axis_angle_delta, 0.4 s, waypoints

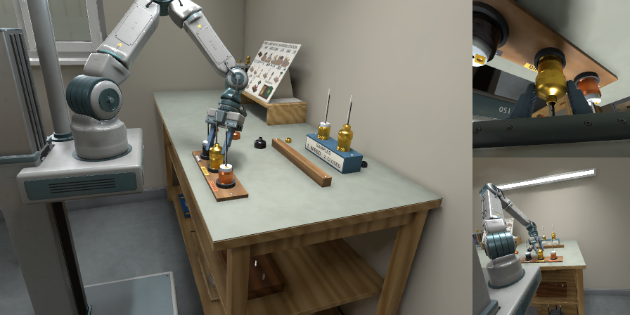R 396 -52 80, -35 -36 -86, 71 -70 0, 46. Base. Camera 215 -931 432, 25 89 -39, 97 -26 2

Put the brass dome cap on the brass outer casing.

position: -0.2 -0.1 0.4; rotation: -0.13 -0.90 0.42 0.7; gripper: 3.5
base: 0.0 0.0 0.0
